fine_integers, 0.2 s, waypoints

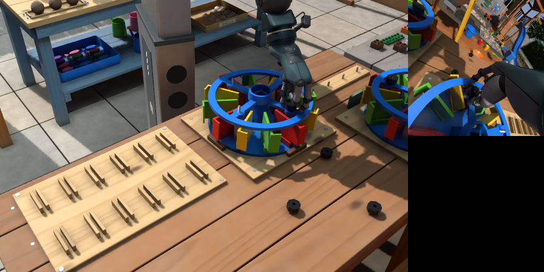R 81 -485 105, 0 0 -100, 1 -100 0, 12, tips 3 28 125, 28 66 125, 7 43 70. Base. Camera -365 -1194 680, 24 73 -64, 95 -31 0
8102,-48488,10492,31407,185,1,1195,339,2794,12456,2841,6638,12538,661,4340,7031,0,0,0

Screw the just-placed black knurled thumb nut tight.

8085,-48483,10407,31412,205,22,0,386,3916,12346,2799,5578,12384,661,4339,7213,-6,0,-4
